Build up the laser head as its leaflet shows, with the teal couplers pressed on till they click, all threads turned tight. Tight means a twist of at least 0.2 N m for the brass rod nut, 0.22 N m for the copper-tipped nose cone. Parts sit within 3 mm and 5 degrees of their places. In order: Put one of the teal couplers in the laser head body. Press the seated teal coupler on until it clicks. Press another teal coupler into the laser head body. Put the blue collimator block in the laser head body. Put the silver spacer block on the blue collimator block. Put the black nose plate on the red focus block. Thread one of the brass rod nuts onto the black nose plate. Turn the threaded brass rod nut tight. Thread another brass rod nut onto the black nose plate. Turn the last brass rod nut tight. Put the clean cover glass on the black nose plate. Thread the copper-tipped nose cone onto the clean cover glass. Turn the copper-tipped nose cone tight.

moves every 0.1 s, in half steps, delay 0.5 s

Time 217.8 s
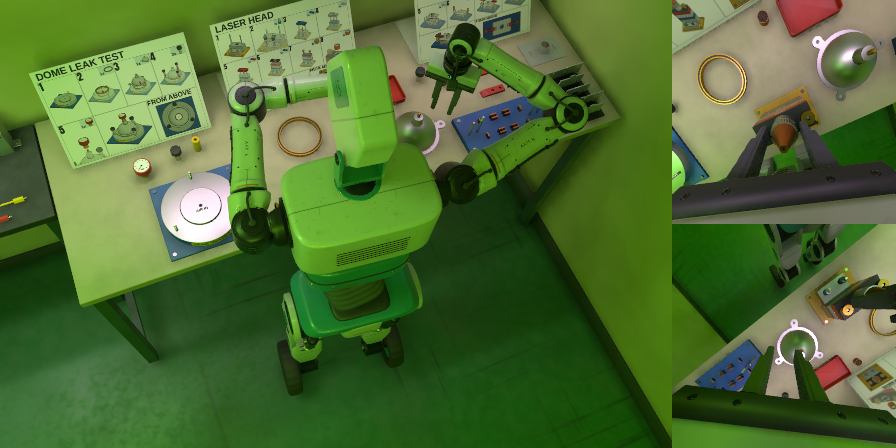C565 R588854497500600500408500540035e651810463 L535876485499600500596501527055e462813467

L500500500500432500500
L500502500500462500500
hold
L500502503501498499500
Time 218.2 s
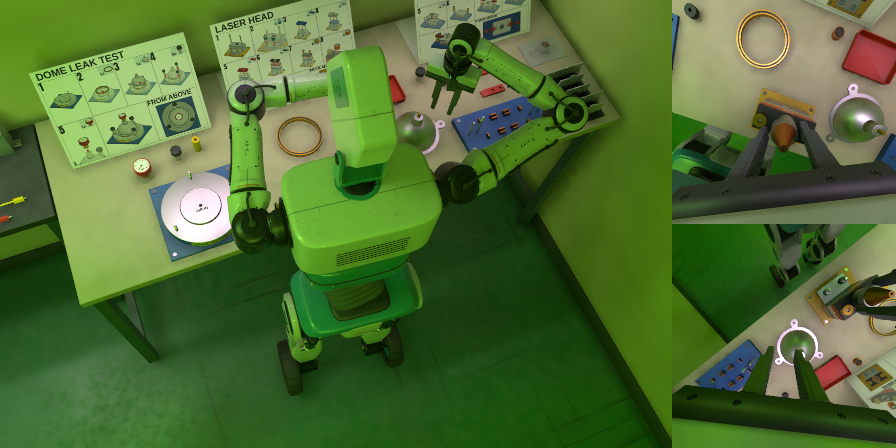C565 R588854497500600500408500540035e651810463 L535876485499600499547501588055e462811467

hold
hold
hold
hold
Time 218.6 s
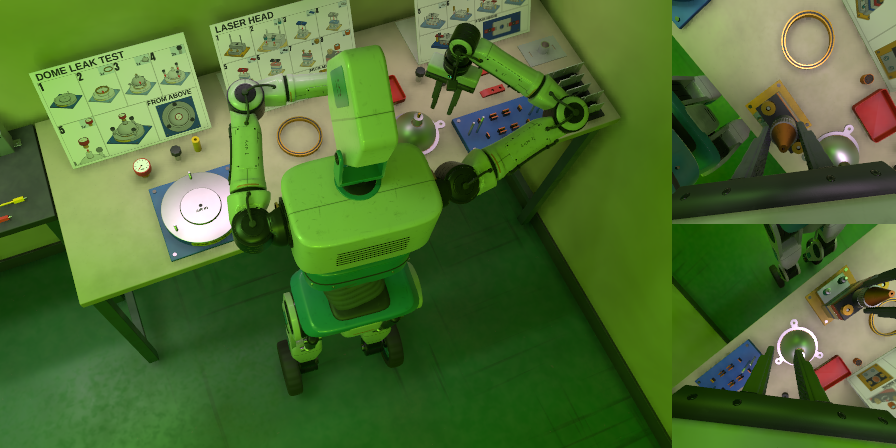C565 R588854497500600500408500540035e651810463 L535876485500600499508501600046e462810467

L500502503500526500500
L500502503500556500500
L500502503500582500500
L499502501500600500500
L499502501500608500500
